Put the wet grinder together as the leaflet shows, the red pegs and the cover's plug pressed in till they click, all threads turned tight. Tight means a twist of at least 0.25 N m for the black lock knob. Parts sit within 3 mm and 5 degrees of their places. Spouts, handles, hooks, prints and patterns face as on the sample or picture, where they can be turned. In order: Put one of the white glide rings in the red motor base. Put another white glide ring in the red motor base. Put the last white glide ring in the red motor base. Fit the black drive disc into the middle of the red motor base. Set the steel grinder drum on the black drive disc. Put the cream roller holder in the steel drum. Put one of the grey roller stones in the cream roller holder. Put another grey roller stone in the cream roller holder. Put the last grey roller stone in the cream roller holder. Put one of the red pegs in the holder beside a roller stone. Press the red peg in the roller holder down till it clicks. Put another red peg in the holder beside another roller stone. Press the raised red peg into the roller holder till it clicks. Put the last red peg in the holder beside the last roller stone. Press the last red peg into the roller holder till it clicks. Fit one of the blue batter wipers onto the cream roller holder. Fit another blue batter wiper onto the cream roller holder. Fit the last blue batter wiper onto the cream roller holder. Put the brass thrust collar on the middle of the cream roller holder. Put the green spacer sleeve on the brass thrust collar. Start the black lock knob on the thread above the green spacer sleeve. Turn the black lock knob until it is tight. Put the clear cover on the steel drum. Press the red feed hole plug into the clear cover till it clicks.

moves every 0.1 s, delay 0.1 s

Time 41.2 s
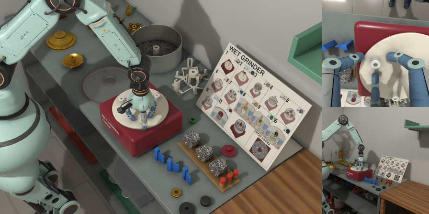C547 R481811522500600500481500598057t500463647i532518646m469518647e430676525

R500499500
R500491500
R501483498501501500500
R504479490503505498500
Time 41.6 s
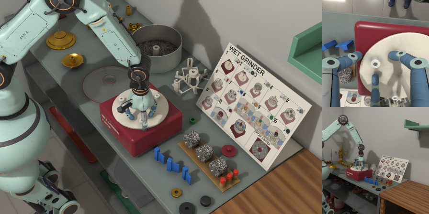C547 R481809522500600500481500598062t500461647i534519646m466520647e429675525

R509480480505510496500
R515486467507512495500
R519494457509513495500
R522500453509513496500
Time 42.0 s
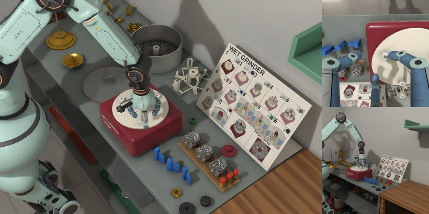C547 R485801513506600507493494600062t500461647i534519646m466520647e425672519

R522504452509513496500
R521510453510513497500
R521514454510513497500
R521518455510512497500
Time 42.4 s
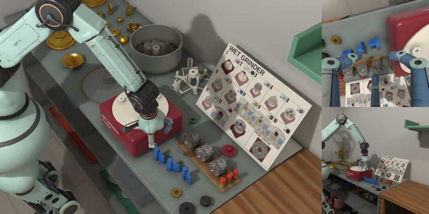C547 R494803493514597519512479597062t500461647i534519646m466520647e430678504

R521519456510512497500
R520520456510512498500
R520520456510513498500
R520520457510513498500
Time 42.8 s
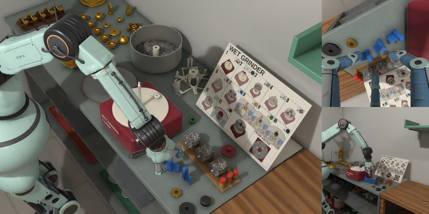C547 R503811473521593531528464589062t500461647i534519646m466520647e436693488

R520520457510512497500
R520521456510512497500
R519521457510512498500
R516524466509512498500
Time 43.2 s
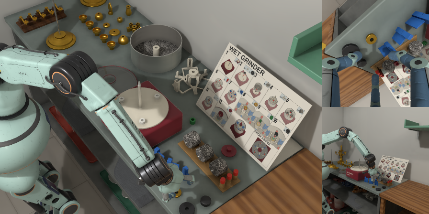C547 R512820454531586540543450575062t500461647i534519646m466520647e438713473

R511526476508510498500
R506523488506507499500
R502518496
R501509500
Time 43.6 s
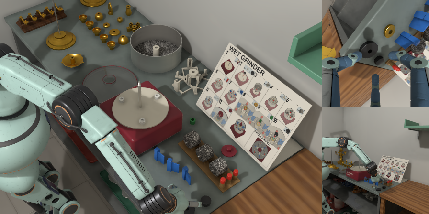C547 R517830443538580546552440561062t500461647i534519646m466520647e438733464

hold
hold
hold
Rt500504502i505503500m495503500
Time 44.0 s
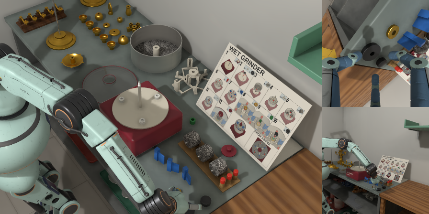C547 R517832443539580546552440561062t500461647i534519646m466520647e438735464

Rt500506501
Rt500513497
Rt500515495
Rt500515495
